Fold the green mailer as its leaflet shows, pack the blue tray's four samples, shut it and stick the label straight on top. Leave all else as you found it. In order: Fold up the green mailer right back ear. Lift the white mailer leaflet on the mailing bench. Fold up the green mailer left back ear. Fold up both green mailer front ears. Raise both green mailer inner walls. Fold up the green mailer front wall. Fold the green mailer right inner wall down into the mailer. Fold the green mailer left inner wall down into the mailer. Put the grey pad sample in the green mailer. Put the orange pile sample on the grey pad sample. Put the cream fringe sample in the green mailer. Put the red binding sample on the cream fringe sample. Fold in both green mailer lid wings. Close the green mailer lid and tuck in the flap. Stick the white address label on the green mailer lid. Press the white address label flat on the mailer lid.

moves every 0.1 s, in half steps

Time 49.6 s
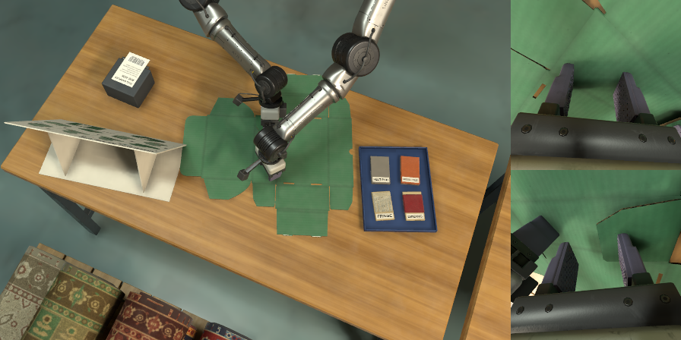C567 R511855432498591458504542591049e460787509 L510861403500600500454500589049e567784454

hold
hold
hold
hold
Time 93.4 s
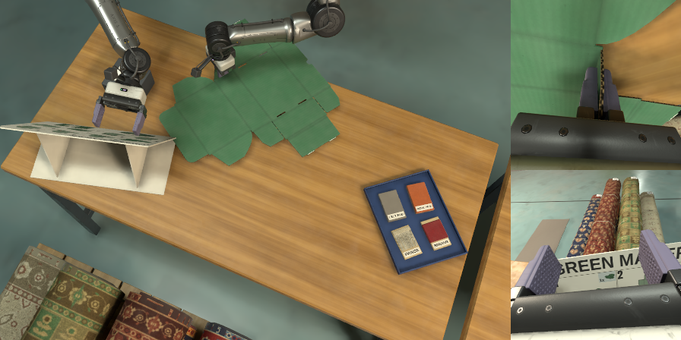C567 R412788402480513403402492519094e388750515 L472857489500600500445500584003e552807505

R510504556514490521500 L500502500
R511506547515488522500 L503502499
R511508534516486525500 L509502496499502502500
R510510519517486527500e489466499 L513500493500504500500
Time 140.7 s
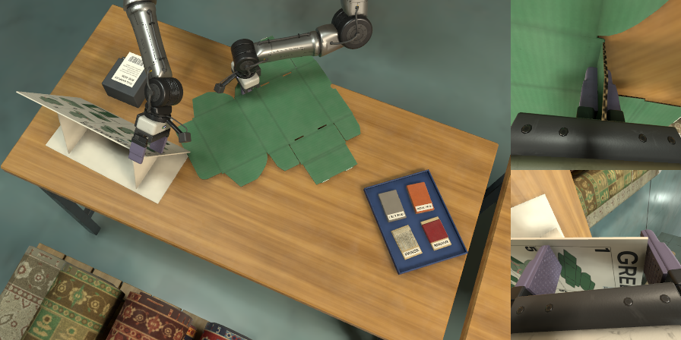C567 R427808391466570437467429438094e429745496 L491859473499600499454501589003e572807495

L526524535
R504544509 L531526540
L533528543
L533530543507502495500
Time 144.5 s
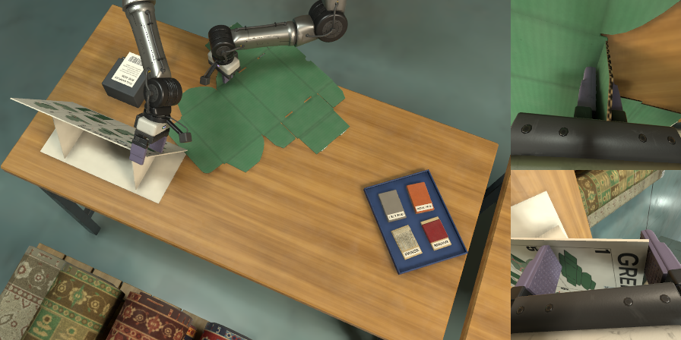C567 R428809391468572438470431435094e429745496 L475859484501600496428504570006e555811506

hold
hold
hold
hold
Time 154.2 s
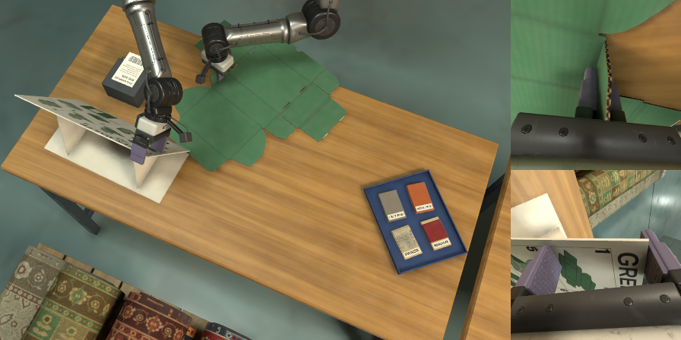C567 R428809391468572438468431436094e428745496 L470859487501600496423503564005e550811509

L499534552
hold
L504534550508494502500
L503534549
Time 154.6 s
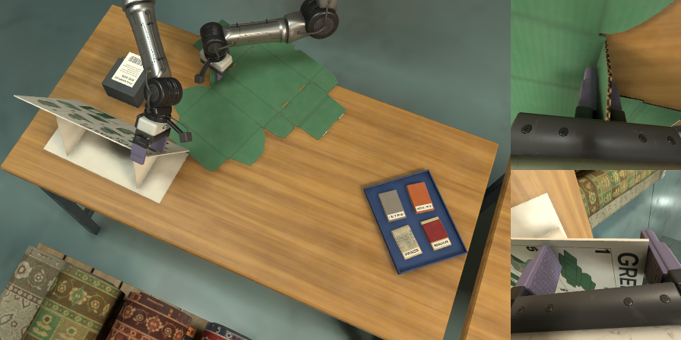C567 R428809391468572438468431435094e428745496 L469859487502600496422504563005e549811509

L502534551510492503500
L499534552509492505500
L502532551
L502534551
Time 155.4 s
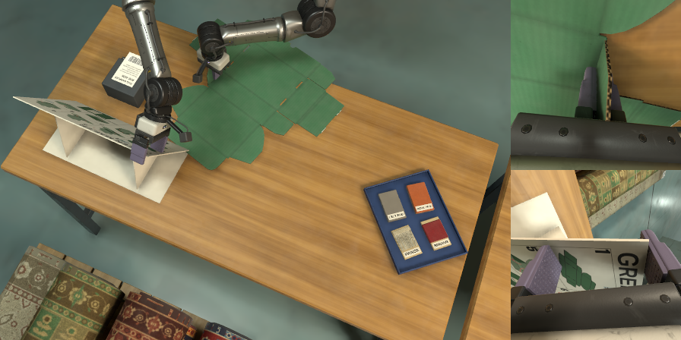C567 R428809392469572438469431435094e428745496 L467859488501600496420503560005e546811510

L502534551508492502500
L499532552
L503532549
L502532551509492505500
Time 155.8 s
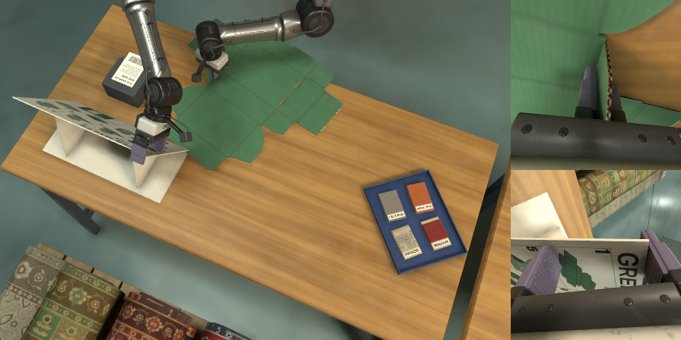C567 R428809392469572438469431435094e428745496 L466859489502600496419504559005e545811511

L500534550
L500534550
L502534551508494502500
L500534550510492503500
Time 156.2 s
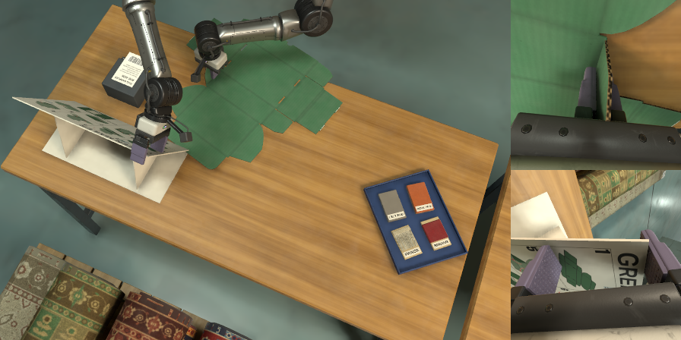C567 R428809392468572438470431435094e428745496 L465859489502600496419504558005e544811511

L497532551509492505500
L502532551
L503532549
L500534550509492505500
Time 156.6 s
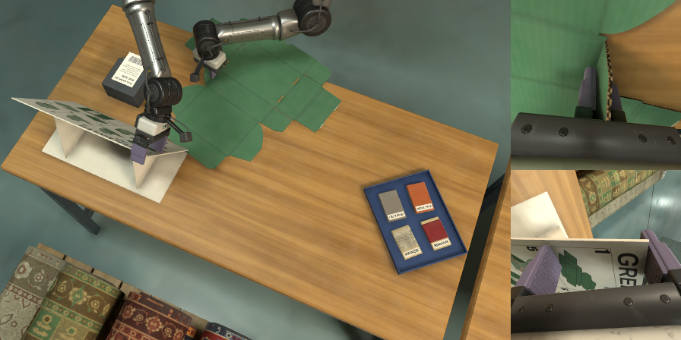C567 R428809392468572438470431434094e428745496 L464859489502600496418504557005e543811511

L497532551
hold
L503534549508494502500
L503534549
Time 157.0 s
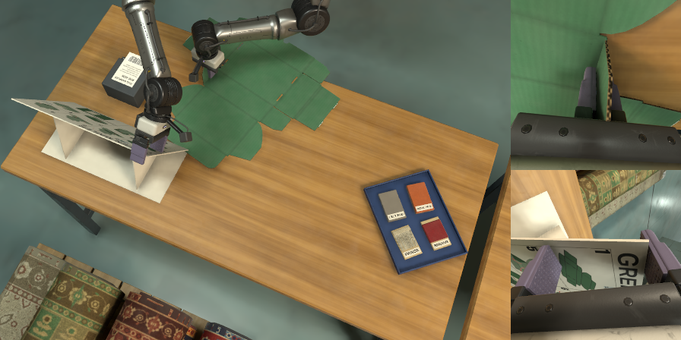C567 R428809392468572439470431434094e428745496 L463859490502600496417504556005e542811512

L500532550509492505500
L498532549
L500532550
L503534549508494502500
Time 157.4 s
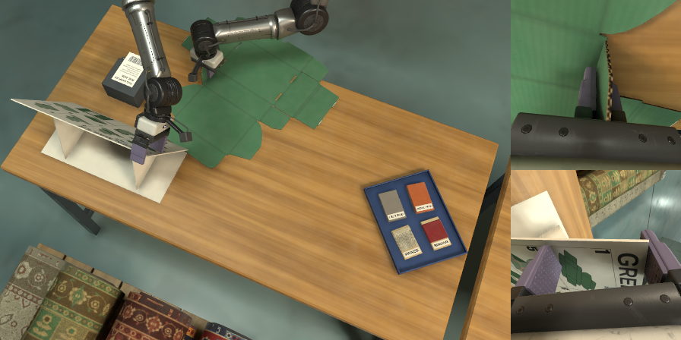C567 R428809392469572439470431434094e428745496 L462859490501600497416503555005e541810512

L501532548
L500532550507492504500
L500532550
L504534548
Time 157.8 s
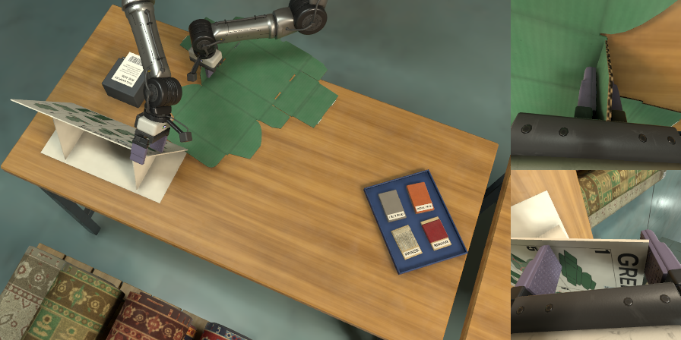C567 R428809392469572439470431434094e428745496 L461859490502600496416504553005e540810513

L501534548509494505500
R499546506
L500532550
L498532549509492505500
L498534549
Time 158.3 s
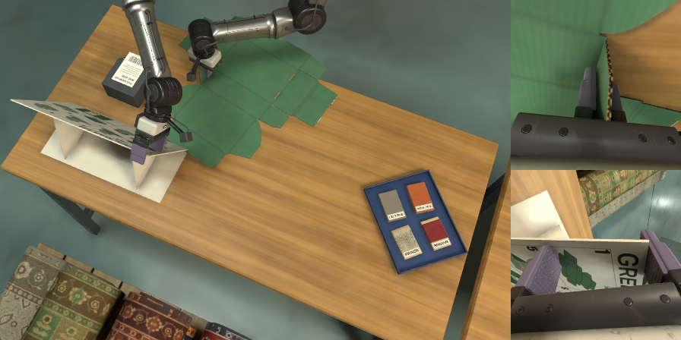C567 R428809392468572439470431434094e428745496 L460859490502600496415503553005e539810513

L504534548
L504534548
L504532548
L501532548507494504500
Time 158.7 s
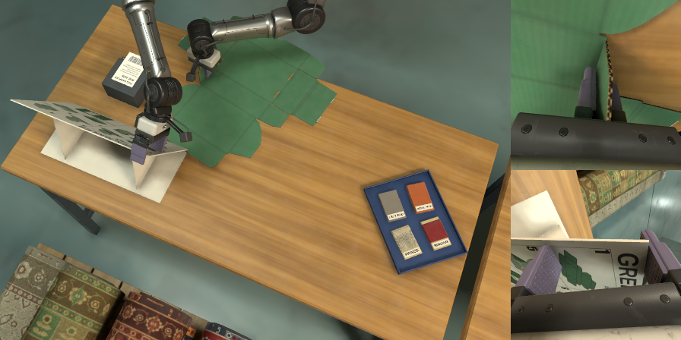C567 R428809392468573439470431434094e428745496 L459859491502600497415503552005e539810513

hold
L501530548
hold
hold
hold
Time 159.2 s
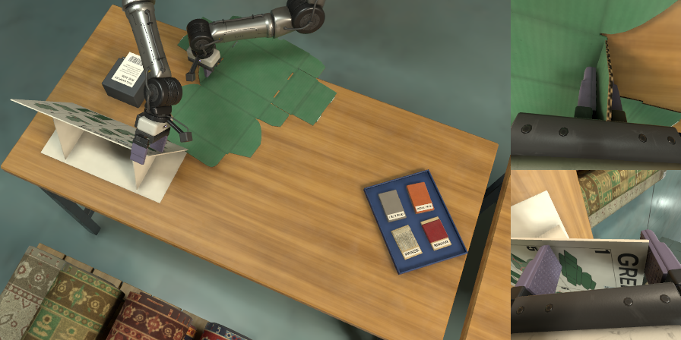C567 R428809392468573439470431434094e428745496 L459859491502600496414504551005e538810513

hold
hold
hold
hold
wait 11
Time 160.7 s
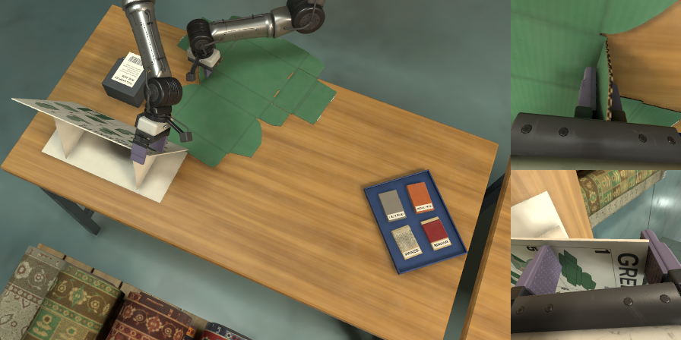C567 R428809392469572439470431434094e428745496 L459859491502600496414504551005e538810513

hold
hold
hold
hold
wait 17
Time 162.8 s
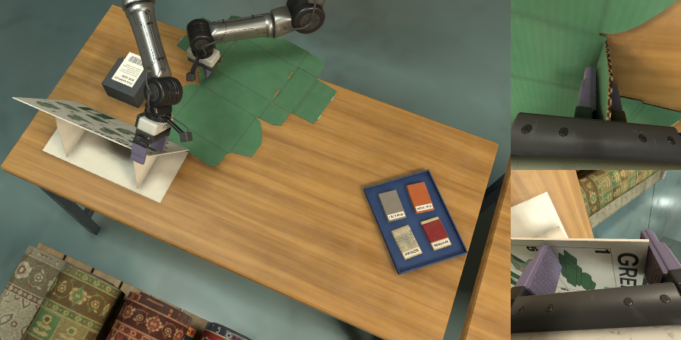C567 R428809392469572439469431434094e428745496 L459859491502600496414504551005e538810513

hold
hold
hold
hold
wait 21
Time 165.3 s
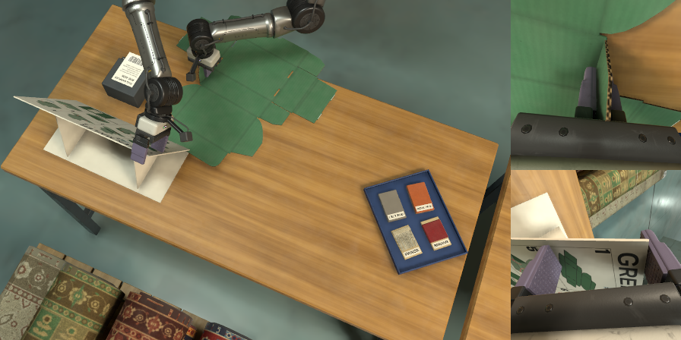C567 R429809392469572438469431435094e428745496 L459859491502600496414503551005e538810513

hold
hold
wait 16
L508530548509500505500
L519530545509506505500
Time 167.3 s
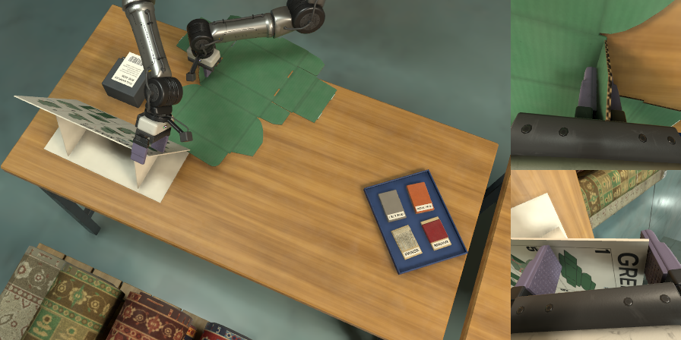C567 R429809392469572438468431435094e428745496 L459859491501600496414503551004e539810513

L532530542508512502500
L550532539507518499500
L564534533506520497500
L575536530507528495500
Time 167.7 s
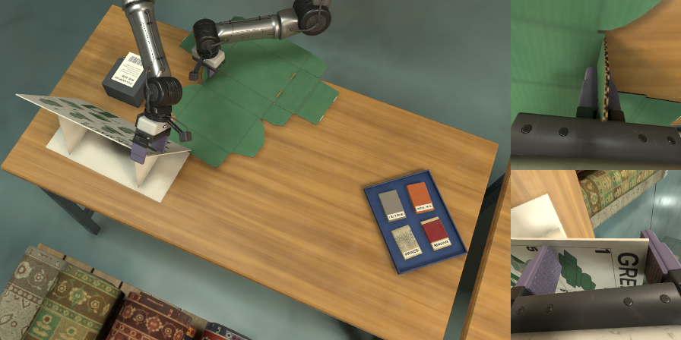C567 R429809392469573439466431436094e429745496 L463858490497600497419499558003e545811512

L576536528506532494500
L577538526504532493500
L575538525504530493500
L568540526505526491500
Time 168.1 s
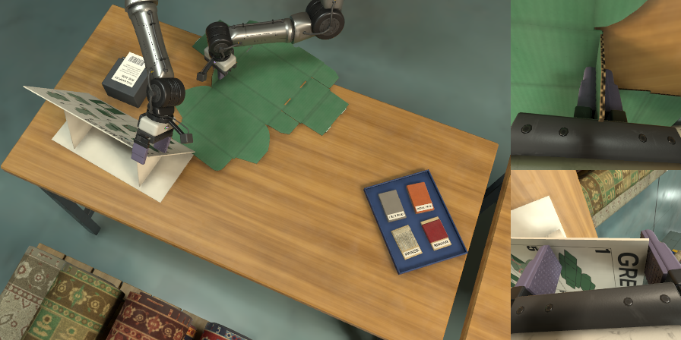C567 R430809392468573440463432437094e431746495 L472858488496600498429499570006e555812509

L560540528505520491500
hold
hold
hold
L534540534
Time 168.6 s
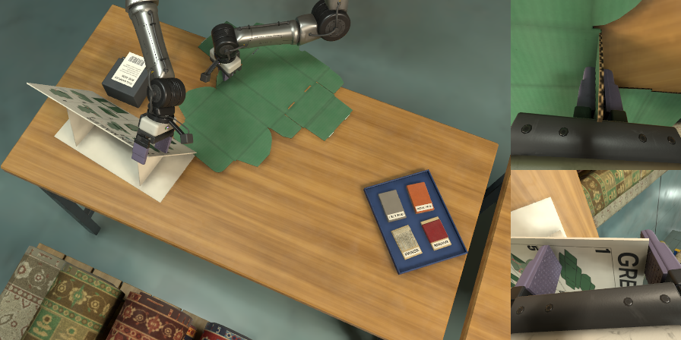C567 R430809392468574440461432437094e431746495 L475858487496600498433498574006e558812507

L527538533503506490500
L519536528503502490500
L510534524504498493500
L501532519502496496500
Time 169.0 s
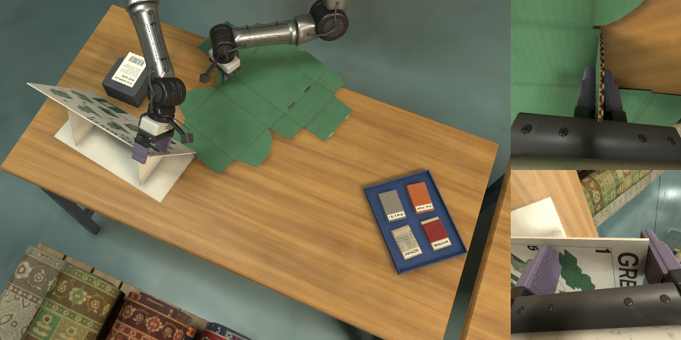C567 R430809392468573440462432438094e430745495 L475859487499600499431500572006e555812507

L491530513501496498500
L482528508502496501500
L473524503501494503500
L475522500501494503500
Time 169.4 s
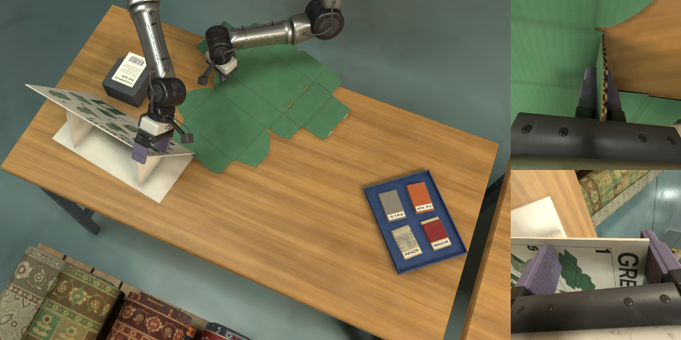C567 R430809392467572439463431438094e431746495 L472859486501600500427501568004e551811507

L479520497501496503500
L482520495
hold
L486520497500502500500
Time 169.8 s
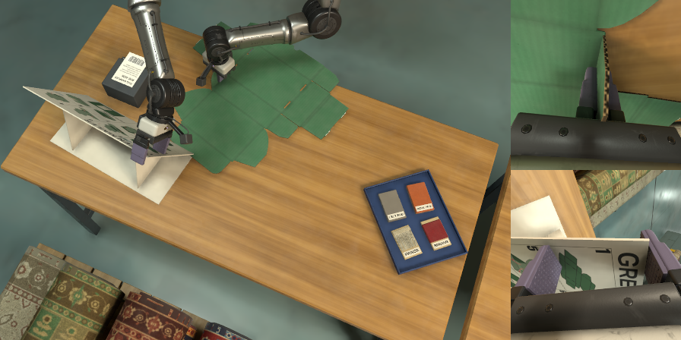C567 R429809391467572439464430438094e432746495 L471859486500600500425500566003e549811507

hold
hold
hold
R493544512 L489518496
R494542515 L489516496
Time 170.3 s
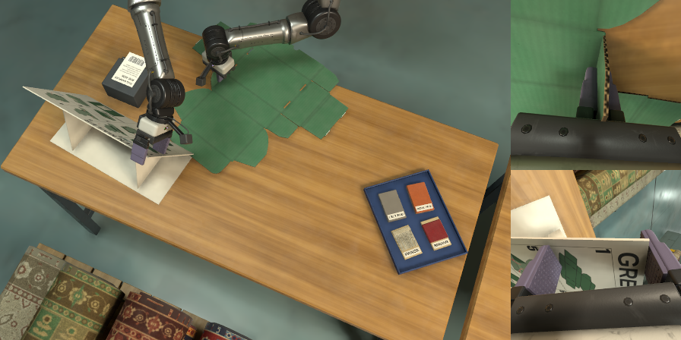C567 R429809391467572439464430438094e431746495 L470859486500600499425501566003e549811508

R495542518
R499540522
R502538526
R504538530
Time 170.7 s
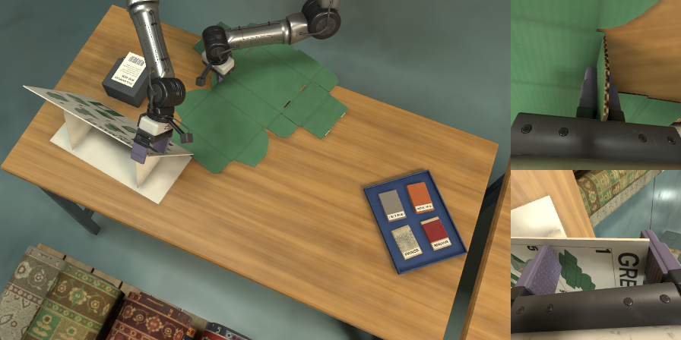C567 R429809392466571438464430439094e430745495 L470859486500600499425501566003e549811508

R505538532
R506536535
R508536536
R509536537
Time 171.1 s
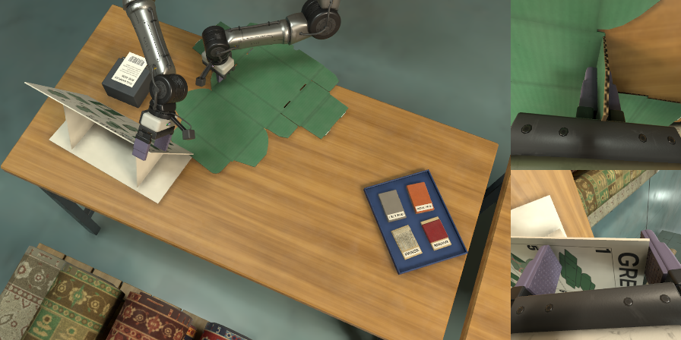C567 R430807393465569436466427440094e426744496 L470859486500600499424501566003e549811508

R510536540
R512538541
R512538541
R512538541
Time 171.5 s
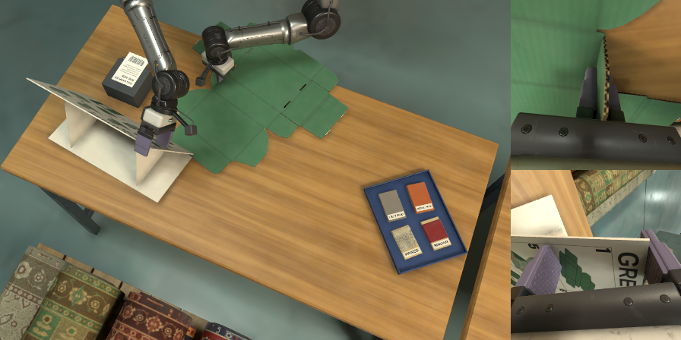C567 R431806395465567435467426441094e423742497 L470859486500600499424501566003e549811508

R514538542
R510540540
R508542536
R506544535
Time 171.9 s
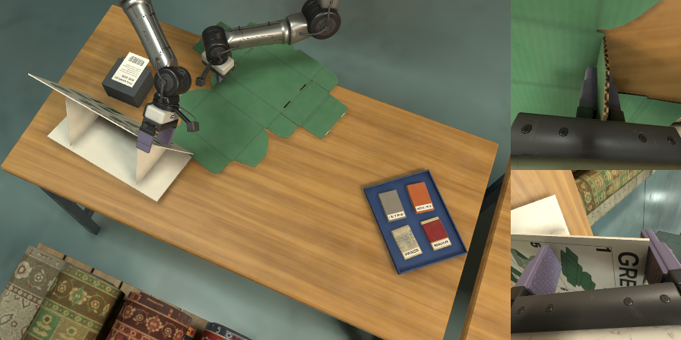C567 R433805397465567435467426442094e421741498 L470859486500600499424501566003e549811508

hold
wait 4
L489518499
hold
hold
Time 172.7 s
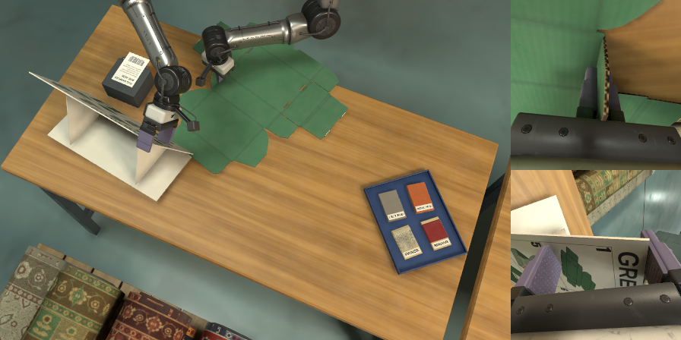C567 R433805397465567434467426442094e421741498 L470859486500600499424501565003e549811508

hold
hold
L489516499
hold
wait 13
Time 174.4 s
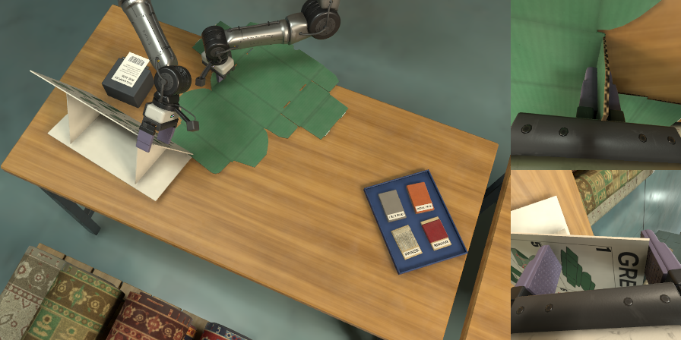C567 R432805397465567435467426442094e421741498 L470859486501600499424501565003e549811508

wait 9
R509546530
R510546531
R512546532
R514546533
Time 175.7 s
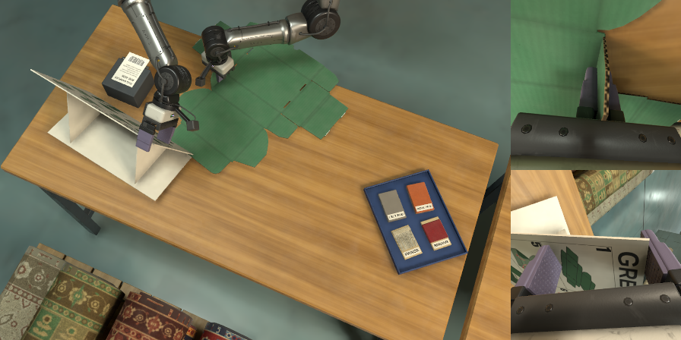C567 R432805398465567434466426442094e420741498 L470859486501600499424501565003e549811508

R515544531
R515546531
R518546530
R519546531
R519546531
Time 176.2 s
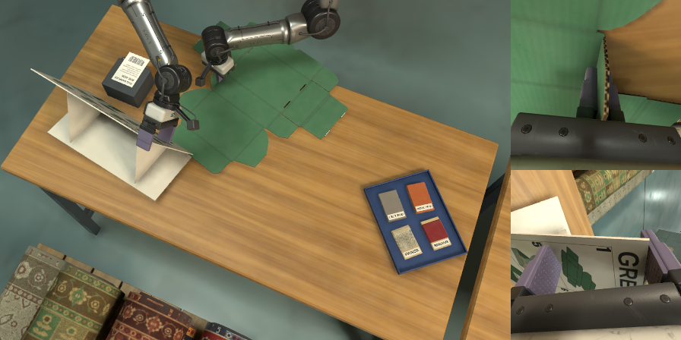C567 R433805398465567434466426443094e420741498 L470859486501600499424501565003e549811508

R519546531
R521546532
R522544530
hold
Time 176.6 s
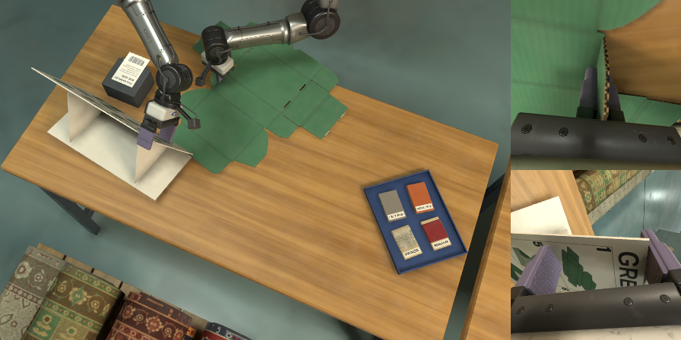C567 R433804399465567434466425443094e420740498 L470859486501600499424501565003e549811508

R523546529
R525546530
R525544530
hold
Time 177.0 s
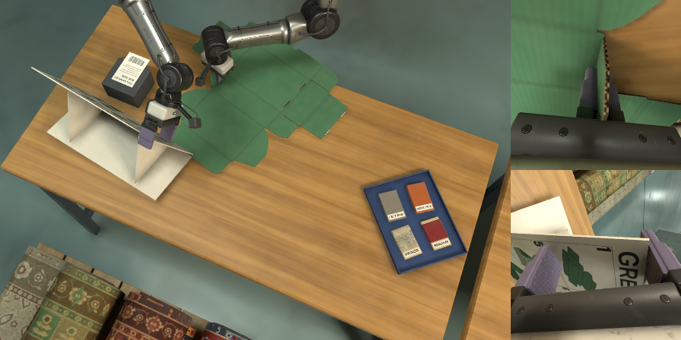C567 R434804399465567434466425443094e420740498 L470859486501600499424501565003e549811508

R524546527
R524546527
hold
hold
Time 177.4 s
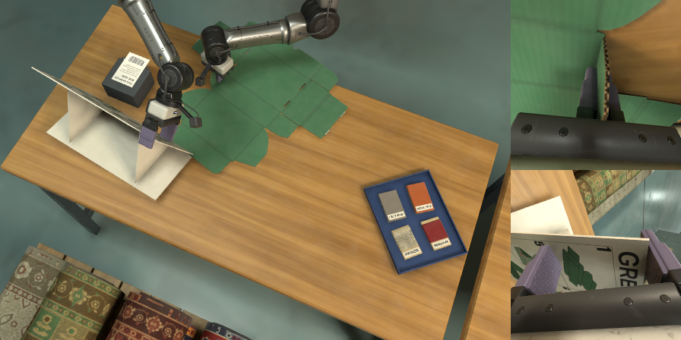C567 R434804399465566434466425443094e420740498 L470859486501600499424501565003e549811508

hold
hold
hold
hold
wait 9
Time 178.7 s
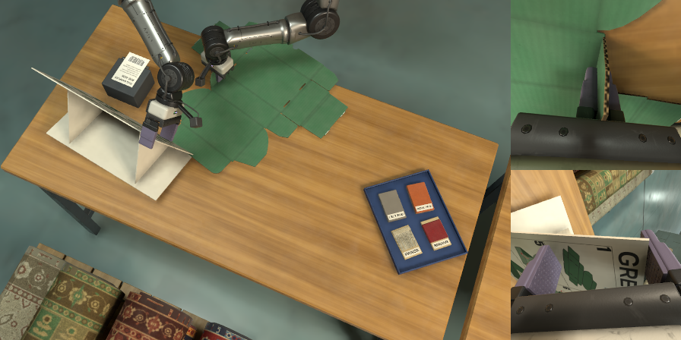C567 R435804399465567434466425443094e420740498 L470859486501600499424501565003e549811508

hold
hold
hold
hold
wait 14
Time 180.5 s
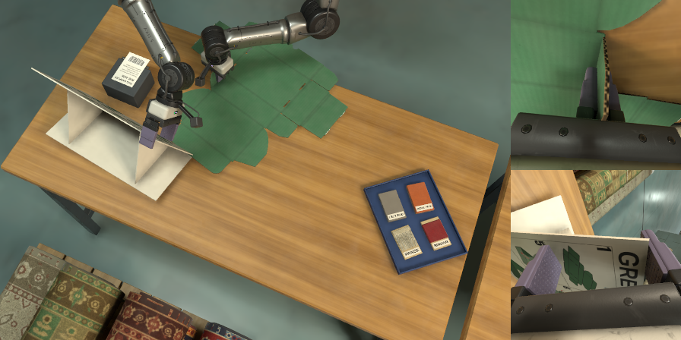C567 R435804399465566434467425443094e420740498 L470859486500600499424501565003e549811508

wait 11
L495514497
L496514498
hold
L498514499
hold
L499514502
L499514502500508500500
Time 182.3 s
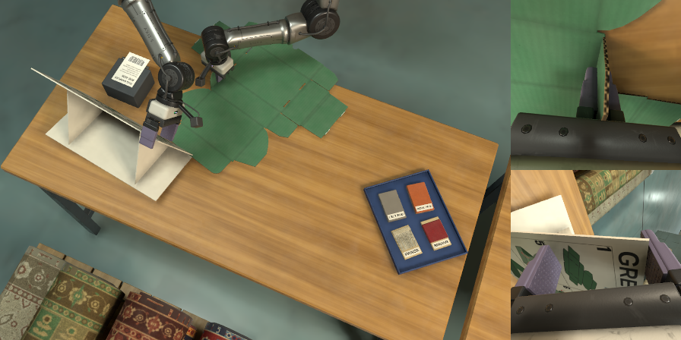C567 R435804399465566434467425442094e420740498 L470859486500600499424500565003e549811508

L502516501
hold
L504516502
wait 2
L505516503501510498500
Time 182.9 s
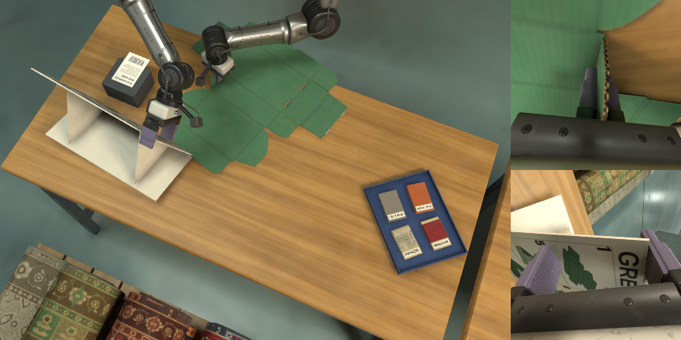C567 R435804399465566434467425442094e420740498 L470859486499600499424500565003e550811508

hold
L507518504
R520548527
hold
hold
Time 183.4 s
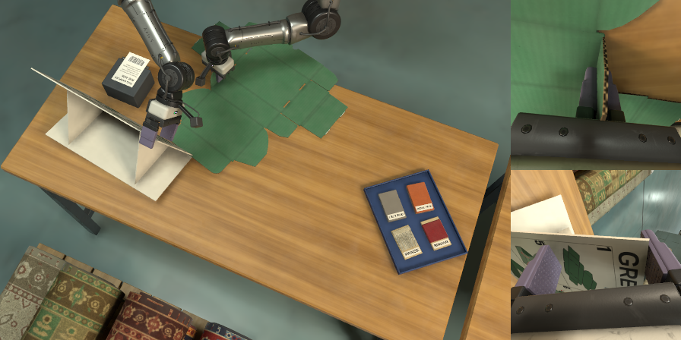C567 R435804399465566434467425443094e420740498 L470859486499600499425500566003e550811508

hold
hold
hold
hold
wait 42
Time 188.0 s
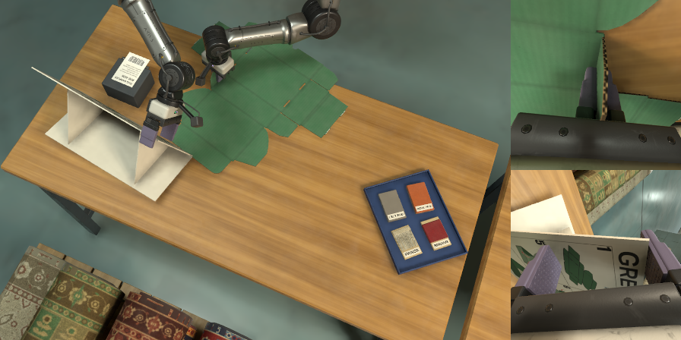C567 R435803399464566434467425443094e420740498 L470859486499600499425500566004e550811508

hold
hold
hold
hold
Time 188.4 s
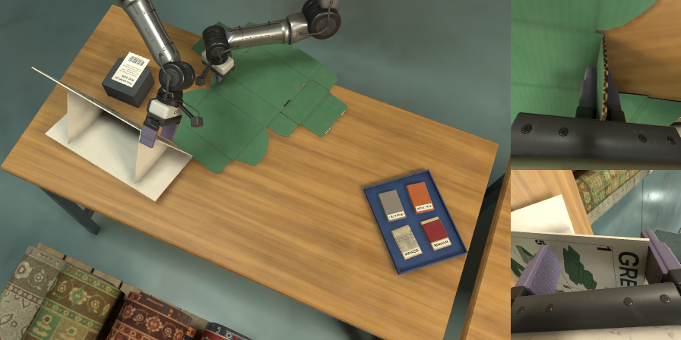C567 R435803399464566434467425443094e420740498 L470859486499600499425500566004e550811508

hold
hold
hold
hold
